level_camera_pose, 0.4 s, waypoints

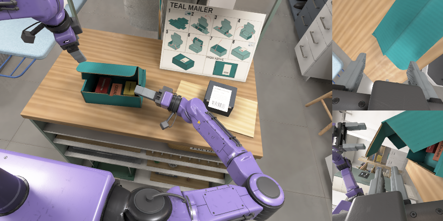R -63 596 488, -94 -9 33, 8 88 46, 15. L -264 477 561, 5 94 34, 39 29 -87, 76. Camera 749, 5 83 56, 100 -6 0
R484649372406491533508588546015 L434619390505594534539529413076

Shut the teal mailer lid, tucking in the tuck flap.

R497658390408528528532594511010 L463616395505596529499529404076
